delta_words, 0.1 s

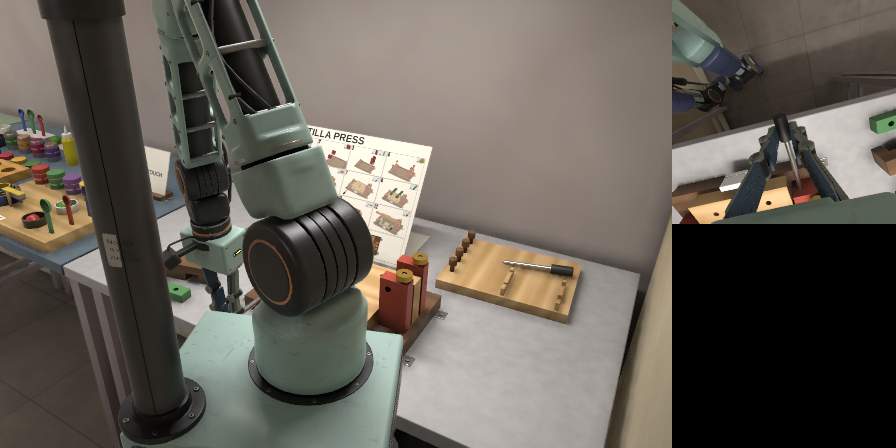R -194 589 792, 4 100 7, -86 0 52, 20. Base. Camera 1500, 0 45 89, 100 0 0

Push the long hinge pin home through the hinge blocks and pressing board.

R right 12 away 20 tipaway 0 close 20 B500500500
